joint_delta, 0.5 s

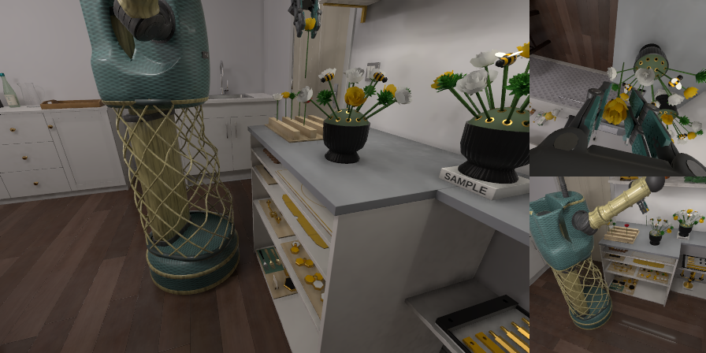R joints 131 39 56 118 94 98 -46, 663 -247 1272, 16 -54 -83, 93 37 -6, 33. Torso joints 786. Base. Camera 723 -1100 1146, -21 89 -40, 97 22 -1

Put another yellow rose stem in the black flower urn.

R473494492401447470433499
